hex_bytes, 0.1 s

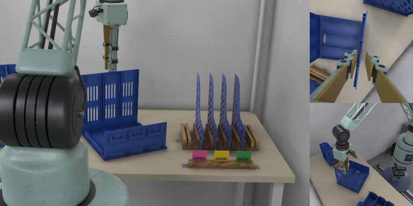R -160 415 1639, -2 100 4, -46 -4 89, 24. Base. Camera 693, 1 33 94, 100 -3 0

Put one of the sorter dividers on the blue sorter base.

78E7CC75E7FD7F68C7DD1800800800
